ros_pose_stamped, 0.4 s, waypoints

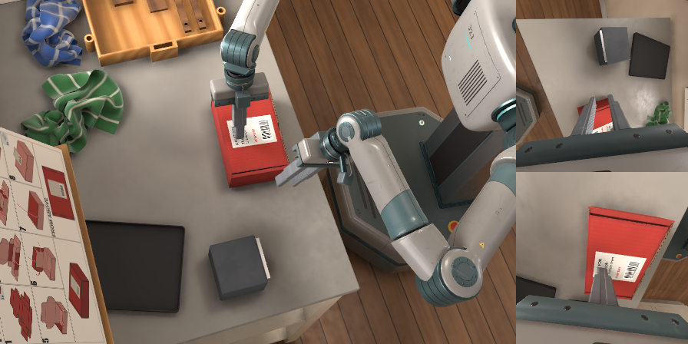R 695 24 90, -1 34 -94, -100 -3 0, 0. L 623 200 180, 43 0 -90, 90 2 43, 30. Base. Camera 963 720 1616, -18 -35 -92, -97 20 11
right_pose: {position: {x: 0.6946, y: 0.0244, z: 0.0901}, orientation: {x: -0.706, y: 0.687, z: 0.124, w: 0.119}}
right_gripper: {position: 0.0000}
left_pose: {position: {x: 0.6228, y: 0.2002, z: 0.1800}, orientation: {x: 0.683, y: 0.697, z: 0.155, w: 0.155}}
left_gripper: {position: 0.0297}
base: {forward: 0.0000, left: 0.0000, turn_left: 0.000}

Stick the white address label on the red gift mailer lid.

right_pose: {position: {x: 0.6661, y: 0.0220, z: 0.0820}, orientation: {x: -0.706, y: 0.687, z: 0.126, w: 0.119}}
left_pose: {position: {x: 0.6233, y: 0.2036, z: 0.1822}, orientation: {x: 0.683, y: 0.697, z: 0.156, w: 0.152}}
base: {forward: 0.0000, left: -0.0001, turn_left: 0.000}
